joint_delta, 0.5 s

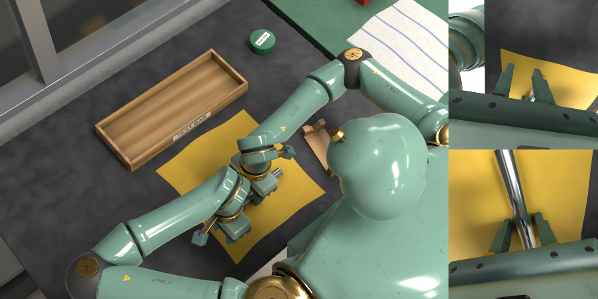R joints 84 13 -96 108 -139 104 154, 363 6 15, 0 0 -100, -100 0 0, 40. L joints 90 42 -91 141 -135 109 154, 306 138 85, 1 -1 -100, 100 1 1, 32. Torso joints 313. Base. Camera -79 510 1363, 37 -34 -87, -64 -77 3

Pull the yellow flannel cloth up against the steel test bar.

R538545526581525538509500 L495495496500492499506500 B500500500
